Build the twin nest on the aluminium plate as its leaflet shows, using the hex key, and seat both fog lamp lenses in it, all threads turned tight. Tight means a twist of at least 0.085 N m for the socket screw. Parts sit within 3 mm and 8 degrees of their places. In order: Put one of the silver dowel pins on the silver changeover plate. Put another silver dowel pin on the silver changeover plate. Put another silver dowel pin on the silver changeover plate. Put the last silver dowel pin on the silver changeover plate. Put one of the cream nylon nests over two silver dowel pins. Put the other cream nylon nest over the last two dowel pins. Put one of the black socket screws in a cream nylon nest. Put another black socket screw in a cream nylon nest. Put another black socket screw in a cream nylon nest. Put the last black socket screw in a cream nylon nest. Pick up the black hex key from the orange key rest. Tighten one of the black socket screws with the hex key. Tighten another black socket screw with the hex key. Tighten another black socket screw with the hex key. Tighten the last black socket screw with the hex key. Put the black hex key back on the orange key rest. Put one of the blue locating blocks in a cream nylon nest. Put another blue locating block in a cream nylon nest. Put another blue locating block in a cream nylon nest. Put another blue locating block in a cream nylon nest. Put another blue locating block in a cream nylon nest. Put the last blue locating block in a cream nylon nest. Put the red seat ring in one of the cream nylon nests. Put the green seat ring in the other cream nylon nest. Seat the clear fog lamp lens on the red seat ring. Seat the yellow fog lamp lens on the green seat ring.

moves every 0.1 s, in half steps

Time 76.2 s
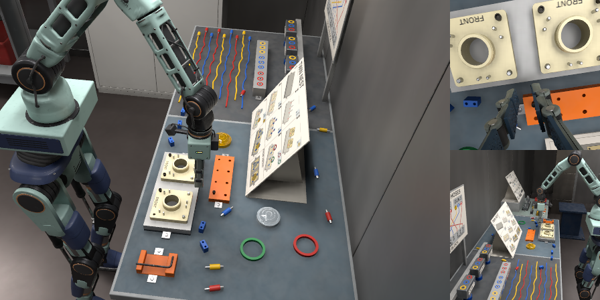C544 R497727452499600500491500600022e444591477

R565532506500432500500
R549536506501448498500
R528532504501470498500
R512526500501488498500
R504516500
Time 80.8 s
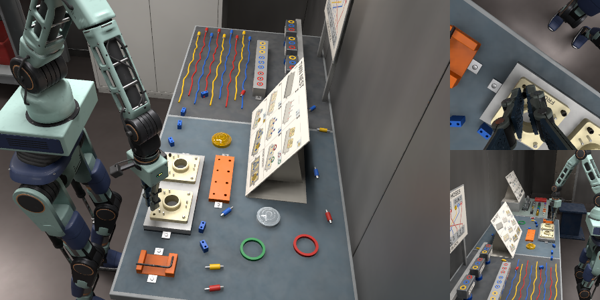C544 R463727427500600500430500571008e426583457

R503508499
R503516499
R500520500
R500518500
R500514500
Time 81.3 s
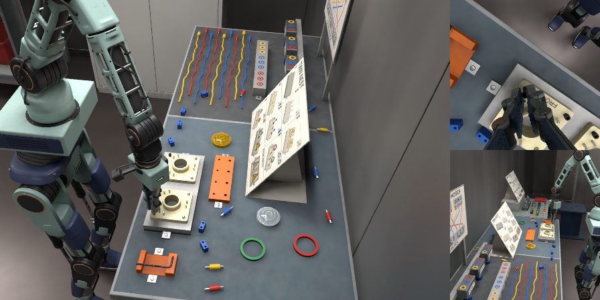C544 R464730427500600500430500571008e429585456

R500512500
R500512500
R500512500
R500512500
R500510500
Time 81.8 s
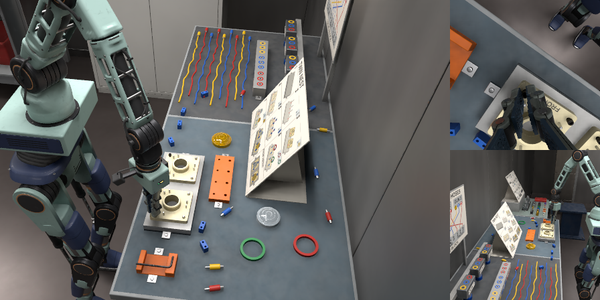C544 R464734427500600500430500571008e431587454

R500508500500504500500
R500504500500530500500
R500504500500560500500
R500504500500580500500
R500502500500582500500
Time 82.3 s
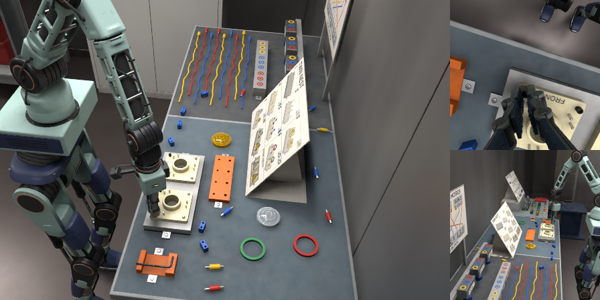C544 R464734427501600500462500592008e433588456

R501498498499554502500
R500496500499522502500
R500494500
hold
hold
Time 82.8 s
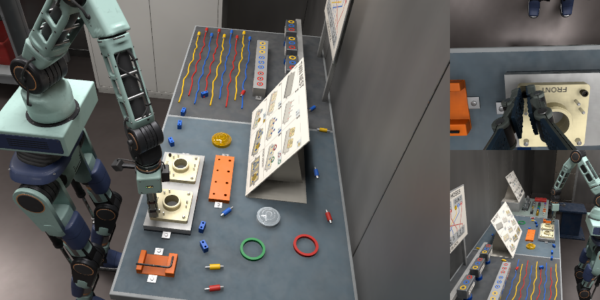C544 R464734427500600500485500599008e435588459

R500494500500500500511
hold
R500496500
hold
R500492500
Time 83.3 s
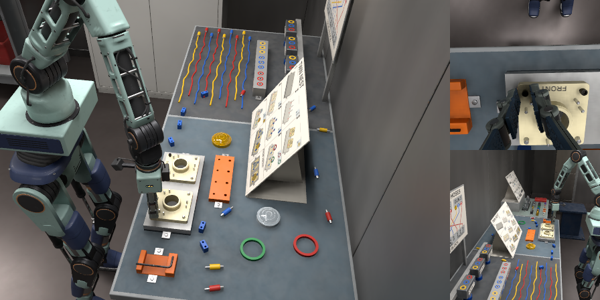C544 R464733427500600500485500599019e434588459

R501476498
R506466481501502507500
R512464449502506522500
R520476422503512536503e570554497
R524498406501518548500
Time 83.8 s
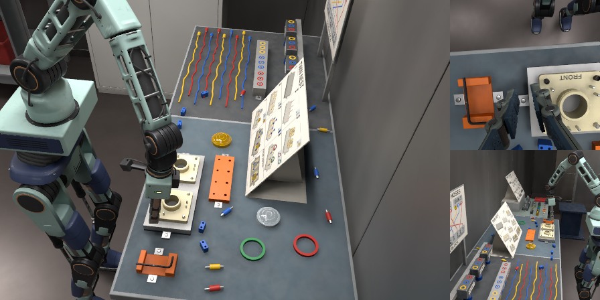C544 R467726415482598502492496600022e439591460

R526512403500518555500
R523522408497516551500
R519526417495514545500
R516530429496512541500
R515534440495510534500
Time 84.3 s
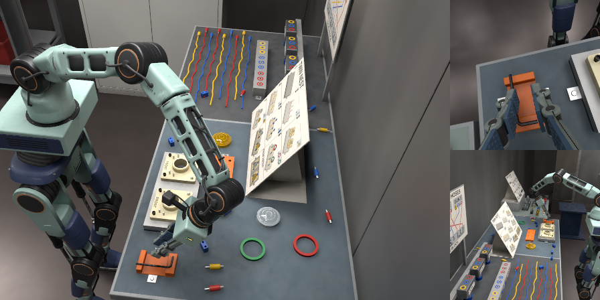C544 R473731393442582506507498600022e462628447

R510534457496506523500
R504530477498502512500
R500520491
R499508497
hold
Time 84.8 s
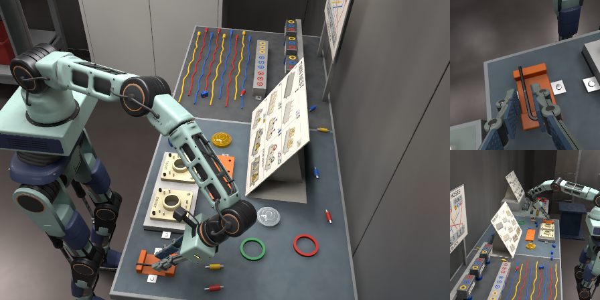C544 R474736388436577506509500600022e463646441

hold
R496510500
R488518500
R482524499
R481524501
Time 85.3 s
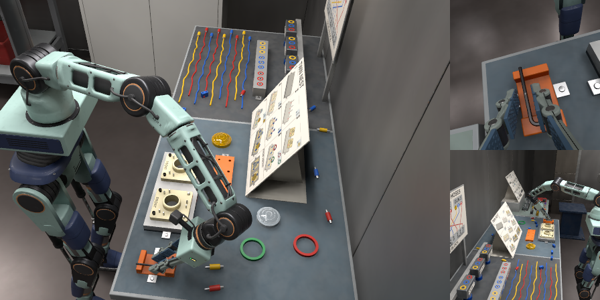C544 R471740388436577506509500600022e463646441

R485520503
R490512501
hold
hold
R500500500500500500478
hold
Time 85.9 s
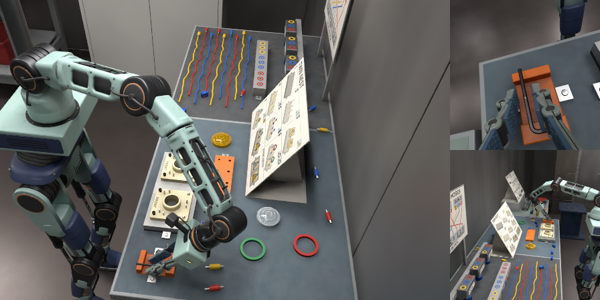C544 R469743388436577506509500600022e464646441

hold
hold
hold
hold
hold
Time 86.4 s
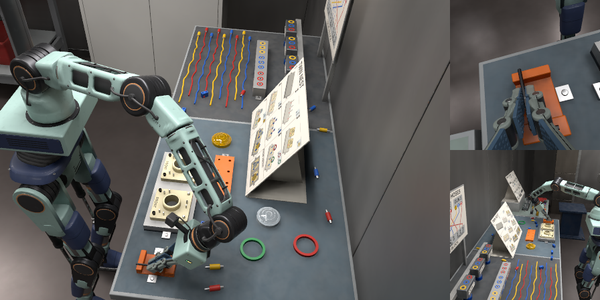C544 R469743388436577506509500600005e464646441

hold
R499486502
R498470508502500496500
R494456524513496480500
R491450541524488461500
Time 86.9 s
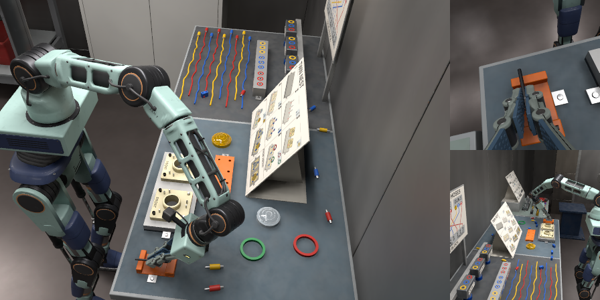C544 R469737390441580508508495600005e462636442

R490448552532482442500
R488452559536478431500
R489456562536476422500e372360475
R488460564534474418500e363392468
R489462565529472415500
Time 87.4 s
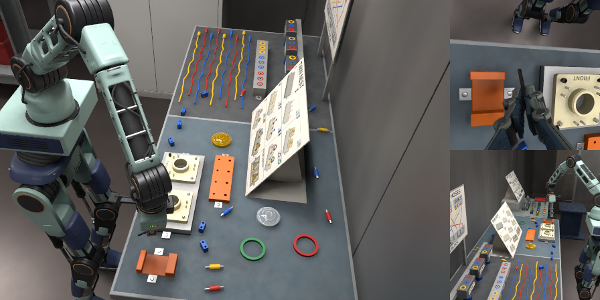C544 R466725406496596528474472592005e434597439

R489464565525474413500
R488470564520476415500
R489480560514478421500
R493498551508484431500
R494516536507490447500
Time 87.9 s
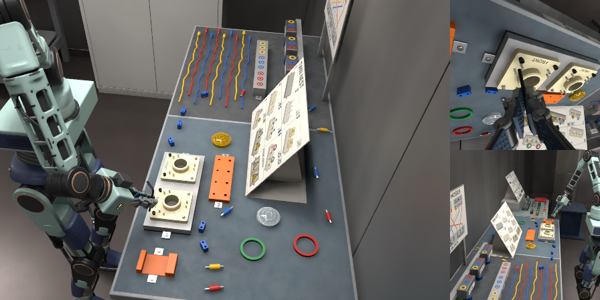C544 R462719423551573545440492580005e401592426

R497524521504494468500
R500524509502498488500
R500516504
hold
hold
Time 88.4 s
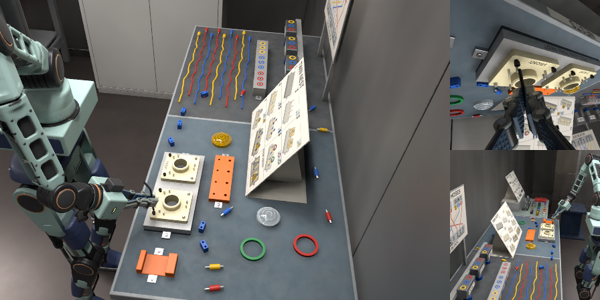C544 R462723425560564548438500578005e396598418

hold
R499502497498500499500
hold
R499506497
R500510500
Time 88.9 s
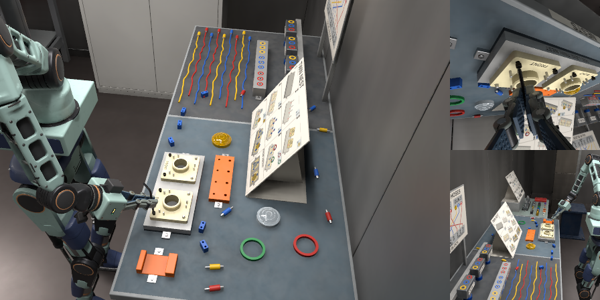C544 R461724425560564547438501578005e396599417

R500512500
R500510500
hold
hold
hold
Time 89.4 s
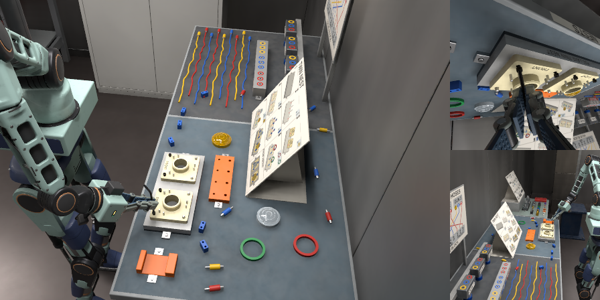C544 R462726425560564548438501578005e396600416

R498500499500500500523
R498498499
hold
R500498500
R492490493
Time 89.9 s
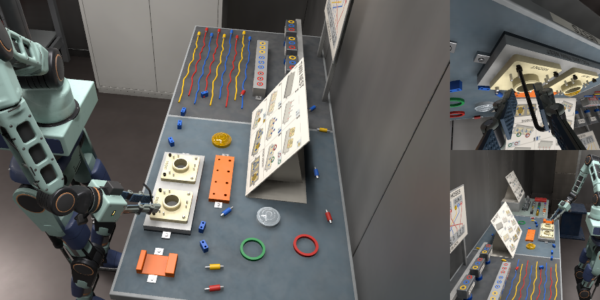C544 R461726425560564548438501578029e396600416

R481478485
R466464474496498500500
R460454469487492499500
R458444468462474499500
R462440474439452498495
